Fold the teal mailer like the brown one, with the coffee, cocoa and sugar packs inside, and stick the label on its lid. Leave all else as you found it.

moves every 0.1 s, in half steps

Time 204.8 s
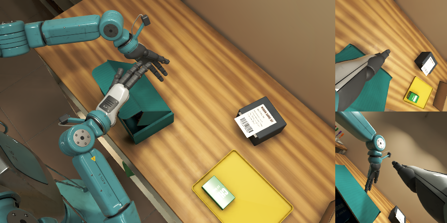C565 R471703361534582546549443566029t556604574i526643597m504653602e476704262 L493719385561529427490411456029t556396574i527357597m504347602e389682395

Rt522454529i497482517m500479516
Rt502426543i496474521m500469520
Rt460410541i496474517m500463516
Rt444428524m500474508
Rt455460507i499489505m500485503
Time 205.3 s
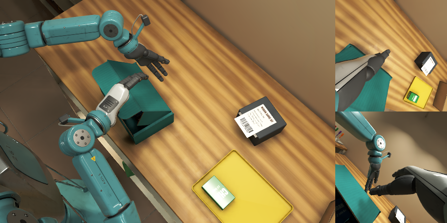C565 R471703361534582546549443566080t552519624i522613621m505616624e476704262 L493719385561529426490411456029t556396574i527357597m504347602e389682395

Rt479479497
Rt489490497
hold
hold
R470508528500498500500t498506501i500492501m499496500 L491530494
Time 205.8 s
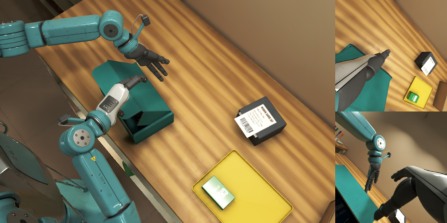C565 R471703361534582546549443566095t516488623i521606624m505607626e476704262 L493719385561529427490411456029t556396574i527357597m504347602e389682395

R439516555500496500500t499512501i500487501m499490499 L483556487e485524494
R426520566500496500500t500515501i500486501m500489500 L477554486e478524499
R431518561500496500500t500512500i500488500m500488500 L479530486
R458512537t500512500i500489500m500488500 L488514489
R484504513t500506500i500496500m500488500
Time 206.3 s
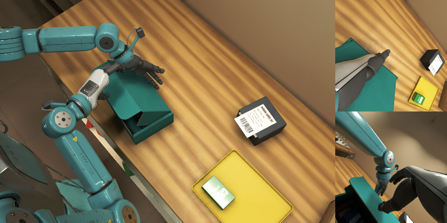C565 R456707375533582547547443567067t515506624i521586625m504591625e465709278 L488729382561529427489411456029t556396574i527357597m505347602e384687395

Rt500506500i500496500m500495500
Rt500503500m500495500
Rt500507500i500495500m500499500
R500504500t500501500i500499500m500498500 Lm498500500
R500520500t500507500i500495500m500497500e504500493
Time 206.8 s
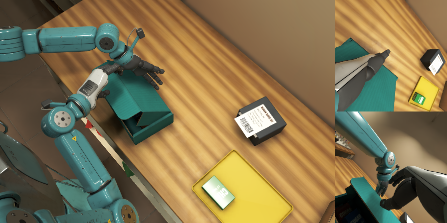C565 R455707375532582547547443567053t515514624i521581626m504583625e465709277 L488729381561530426490411455029t556396574i527357597m506347602e384687395

R500538498t500498500i500501500m500499500e502504484 Lm497500500
R499544498e499506481
R499544498
R503544503t500497500 Lm497500500
R509544506
